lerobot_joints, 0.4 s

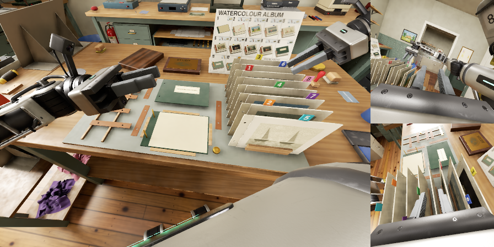R joints 60 102 -57 88 -41 82 -77, 359 -469 225, 32 62 -71, 89 -46 0, 30. L joints 67 42 -77 111 0 44 -90, 335 -40 296, -32 -91 24, -91 37 17, 30. Torso joints 428. Base. Head -20 52. Camera 111 -26 434, 58 -21 -79, -34 -94 0
{"right_j1.pos": 59.6, "right_j2.pos": 102.2, "right_j3.pos": -57.0, "right_j4.pos": 87.6, "right_j5.pos": -40.6, "right_j6.pos": 82.2, "right_j7.pos": -76.6, "right_grip.pos": 27, "left_j1.pos": 67.0, "left_j2.pos": 41.8, "left_j3.pos": -76.7, "left_j4.pos": 110.6, "left_j5.pos": 0.0, "left_j6.pos": 43.8, "left_j7.pos": -89.6, "left_grip.pos": 27, "t1.pos": 427.8, "forward.pos": 0.0, "left.pos": 0.0, "turn_left.pos": 0.0, "pan.pos": -20.0, "tilt.pos": 51.9}

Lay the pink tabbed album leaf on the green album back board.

{"right_j1.pos": 59.6, "right_j2.pos": 102.2, "right_j3.pos": -57.0, "right_j4.pos": 87.6, "right_j5.pos": -40.6, "right_j6.pos": 82.2, "right_j7.pos": -76.6, "right_grip.pos": 27, "left_j1.pos": 58.5, "left_j2.pos": 42.6, "left_j3.pos": -73.3, "left_j4.pos": 115.2, "left_j5.pos": 7.5, "left_j6.pos": 32.0, "left_j7.pos": -88.6, "left_grip.pos": 27, "t1.pos": 427.7, "forward.pos": 0.0, "left.pos": 0.0, "turn_left.pos": 0.0, "pan.pos": -20.0, "tilt.pos": 51.9}
